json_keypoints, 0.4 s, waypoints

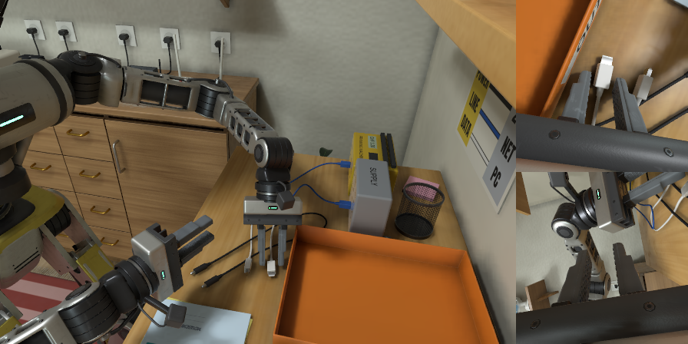R 430 72 129, 29 96 1, 0 1 -100, 26. L 523 157 19, 18 -42 -89, -92 -39 0, 26. Base. Camera 695 -318 552, -33 77 -55, 92 40 1
{"right": {"points": [396.0, -42.6, 127.4, 430.4, 72.0, 151.9, 430.4, 72.7, 106.1]}, "left": {"points": [501.9, 207.5, 126.3, 502.4, 148.4, 19.4, 544.4, 166.3, 19.5]}, "base": [0.0, 0.0, 0.000]}

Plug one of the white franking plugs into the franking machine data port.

{"right": {"points": [396.0, -42.7, 127.4, 430.4, 71.9, 151.9, 430.4, 72.6, 106.2]}, "left": {"points": [501.9, 207.2, 126.7, 514.2, 153.3, 19.7, 532.6, 161.1, 19.8]}}
